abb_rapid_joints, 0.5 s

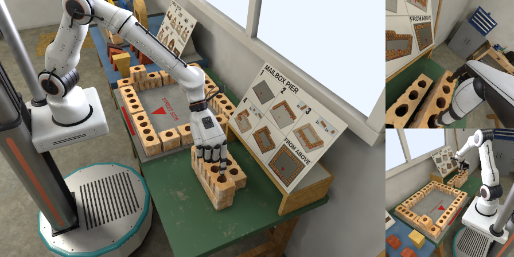R joints 38 27 102 -62 43 78, 508 -461 172, 0 1 -100, 2 -100 -1, 87, tips 22 -7 177, 21 140 178, 9 62 105, -14 57 94, -30 55 85. Torso joints 498. Base. Camera 167 -1084 961, 29 68 -67, 92 -40 -1
MoveAbsJ [37.7,27.1,102.4,-61.9,43.3,78.0], vmax, fine, tool0;
g_MoveTo 87.2;
Set_thumb [21.6,-7.4,176.8];
Set_index [21.2,140.3,178.2];
Set_middle [9.1,62.0,105.0];
Set_ring [-14.4,56.7,93.8];
Set_little [-30.3,55.1,84.6];
Set_torso [498.1];
Set_base [0.0,0.0,0.0];

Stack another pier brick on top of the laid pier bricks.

MoveAbsJ [37.7,29.4,103.5,-65.5,40.4,84.3], vmax, fine, tool0;
g_MoveTo 80.7;
Set_thumb [20.8,-1.7,177.4];
Set_index [21.8,133.8,178.8];
Set_middle [9.1,62.0,104.6];
Set_ring [-14.5,57.3,93.3];
Set_little [-29.9,55.0,84.7];
Set_base [0.1,0.0,0.0];
